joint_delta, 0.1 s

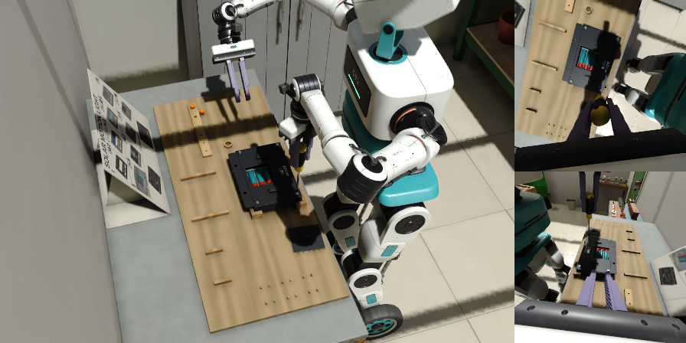R joints 77 68 -74 102 -49 72 -67, 427 -177 1048, -6 76 -64, 100 8 0, 20. L joints 116 38 -94 124 -66 89 26, 324 119 1072, 0 0 -100, -86 -51 0, 33. Torso joints 393. Base. Camera 665 1165 2312, -13 -63 -76, -98 20 0

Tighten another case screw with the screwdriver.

R499500500499500500499500 L514476500480516499578467 B500500500
